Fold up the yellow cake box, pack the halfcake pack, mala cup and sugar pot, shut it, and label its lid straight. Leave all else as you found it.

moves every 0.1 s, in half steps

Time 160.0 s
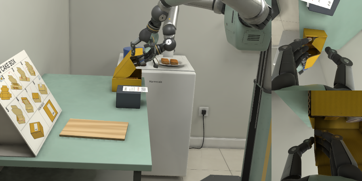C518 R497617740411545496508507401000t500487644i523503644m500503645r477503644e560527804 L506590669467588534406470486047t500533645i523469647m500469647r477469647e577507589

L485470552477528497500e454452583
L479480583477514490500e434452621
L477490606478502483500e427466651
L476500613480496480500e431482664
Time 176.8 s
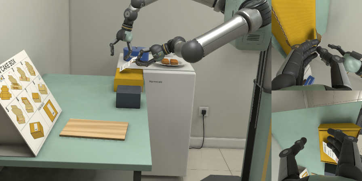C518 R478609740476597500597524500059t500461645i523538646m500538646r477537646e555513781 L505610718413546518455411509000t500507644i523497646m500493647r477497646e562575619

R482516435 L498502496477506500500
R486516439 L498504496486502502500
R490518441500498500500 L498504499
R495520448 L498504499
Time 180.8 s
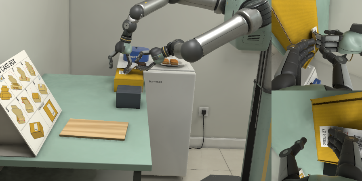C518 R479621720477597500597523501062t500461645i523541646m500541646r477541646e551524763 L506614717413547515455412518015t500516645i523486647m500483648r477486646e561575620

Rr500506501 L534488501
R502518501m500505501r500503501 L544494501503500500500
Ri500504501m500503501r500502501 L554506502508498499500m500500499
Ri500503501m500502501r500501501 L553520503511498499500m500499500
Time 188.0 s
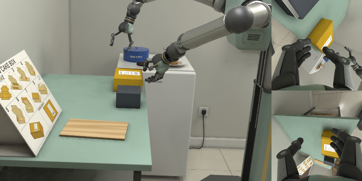C518 R478601768468591475594533501079t500451645i523548646m500548647r477548646e568516814 L516613667451564559447424538036t500527645i523474647m500474646r477474646e593536571

R498494529 L477458419494524488500t500510500i500490500m500490500r500490500
L481470443496518492500
R502500497 L488480463496510495500
L496490482
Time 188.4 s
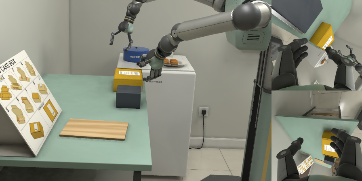C518 R477601769468591474594533501079t500451645i523548646m500548647r477548646e569516816 L513608655461568562448428546051t500535645i523466647m500466646r477466646e599533568

hold
Lt500501500
hold
hold
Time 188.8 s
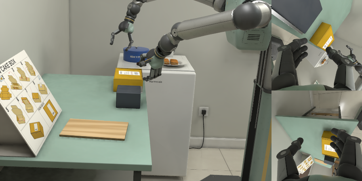C518 R478600769468591474594533501079t500451645i523548646m500548647r477548646e569516816 L513607655461568562448428546052t500536645i523466647m500466646r477466646e599533568

hold
hold
R500500500 L503500502
hold
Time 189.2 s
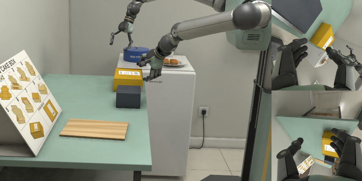C518 R477601769468591474594533501079t500451645i523548646m500548647r477548646e569516816 L513608655461568562448428546052t500536645i523466647m500466646r477466646e599533568

L502498501
hold
hold
hold
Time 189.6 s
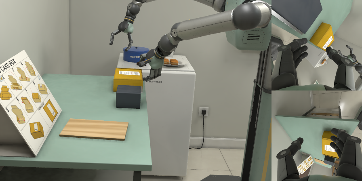C518 R477601769468591474594533501079t500451645i523548646m500548647r477548646e569516816 L513608655461568562448428546052t500536645i523466647m500466646r477466646e599533568

hold
hold
hold
hold
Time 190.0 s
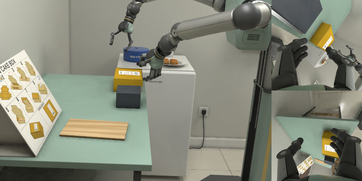C518 R477601769468591474594533501079t500451645i523548646m500548647r477548646e569516816 L513608655461568562448428546052t500536645i523466647m500466646r477466646e599533568

done
